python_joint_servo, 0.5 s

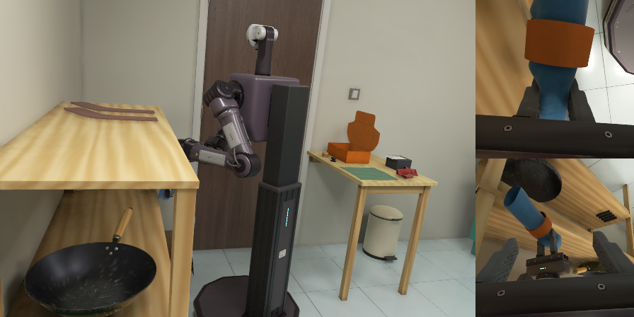R joints 41 39 -67 123 -59 -16 40, 294 66 925, -9 68 -73, -94 -29 -16, 88. L joints -41 -2 11 133 -2 -85 -57, 272 305 818, 12 12 -99, -75 -64 -17, 27. Torso joints 766. Base. Camera -1060 1257 1409, 67 -70 -25, -70 -71 9
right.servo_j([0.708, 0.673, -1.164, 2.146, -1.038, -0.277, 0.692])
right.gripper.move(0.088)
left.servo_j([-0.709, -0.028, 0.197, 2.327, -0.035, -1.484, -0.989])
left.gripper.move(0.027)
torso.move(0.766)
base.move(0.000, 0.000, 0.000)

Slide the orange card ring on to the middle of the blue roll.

right.servo_j([0.749, 0.640, -1.141, 2.184, -1.045, -0.311, 0.706])
left.servo_j([-0.591, -0.069, 0.491, 2.162, 0.042, -1.268, -0.934])
left.gripper.move(0.017)
